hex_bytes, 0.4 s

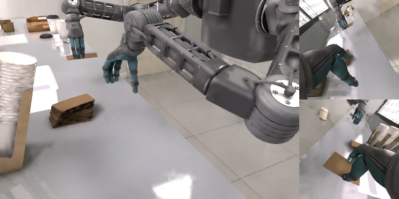R -306 335 1114, 1 100 -1, 30 -2 -95, 52, tips 15 13 124, 21 78 125, 4 81 126, -12 74 122. L -77 313 727, -2 100 2, 67 2 -74, 86, tips 15 4 125, 21 -97 125, 4 -96 126, -12 -98 122. Base. Camera 472, 0 45 89, 100 0 0

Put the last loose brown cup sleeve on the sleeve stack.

70BCAB81780080E62A9C38008008008008008008008008008008008008008008008008008001AA800800800800800800800800800800800800800800800
